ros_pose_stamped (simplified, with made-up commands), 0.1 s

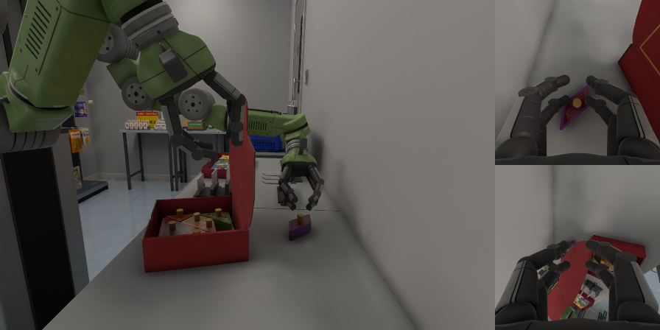R 541 -210 1029, 37 38 -85, -80 -33 -50, 24, tips 18 -20 146, 18 20 147, -18 20 147, -18 -20 146. L 665 58 847, 12 -75 -65, -99 -16 0, 24, tips 18 20 147, 18 -20 147, -18 -20 147, -18 20 147. Base. Camera 654 -579 1083, -19 96 -23, 98 20 1
right_pose: {position: {x: 0.5407, y: -0.2095, z: 1.0291}, orientation: {x: -0.813, y: 0.512, z: -0.060, w: 0.269}}
right_gripper: {position: 0.0238}
right_thumb: {thumb_x: 0.0184, thumb_y: -0.0198, thumb_z: 0.1463}
right_index: {index_x: 0.0184, index_y: 0.0200, index_z: 0.1467}
right_middle: {middle_x: -0.0184, middle_y: 0.0205, middle_z: 0.1465}
right_ring: {ring_x: -0.0184, ring_y: -0.0203, ring_z: 0.1465}
left_pose: {position: {x: 0.6654, y: 0.0583, z: 0.8474}, orientation: {x: 0.692, y: -0.591, z: 0.316, w: 0.270}}
left_gripper: {position: 0.0239}
left_thumb: {thumb_x: 0.0184, thumb_y: 0.0201, thumb_z: 0.1466}
left_index: {index_x: 0.0184, index_y: -0.0197, index_z: 0.1467}
left_middle: {middle_x: -0.0184, middle_y: -0.0197, middle_z: 0.1467}
left_ring: {ring_x: -0.0184, ring_y: 0.0198, ring_z: 0.1467}
base: {forward: 0.0000, left: 0.0000, turn_left: 0.000}

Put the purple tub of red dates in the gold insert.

right_pose: {position: {x: 0.5405, y: -0.2096, z: 1.0292}, orientation: {x: -0.813, y: 0.512, z: -0.060, w: 0.269}}
right_index: {index_x: 0.0184, index_y: 0.0199, index_z: 0.1459}
right_middle: {middle_x: -0.0184, middle_y: 0.0206, middle_z: 0.1471}
right_ring: {ring_x: -0.0184, ring_y: -0.0204, ring_z: 0.1464}
left_pose: {position: {x: 0.6658, y: 0.0602, z: 0.8464}, orientation: {x: 0.692, y: -0.591, z: 0.315, w: 0.270}}
left_gripper: {position: 0.0246}
left_thumb: {thumb_x: 0.0184, thumb_y: 0.0204, thumb_z: 0.1471}
left_index: {index_x: 0.0184, index_y: -0.0204, index_z: 0.1467}
left_middle: {middle_x: -0.0184, middle_y: -0.0204, middle_z: 0.1467}
left_ring: {ring_x: -0.0184, ring_y: 0.0204, ring_z: 0.1467}
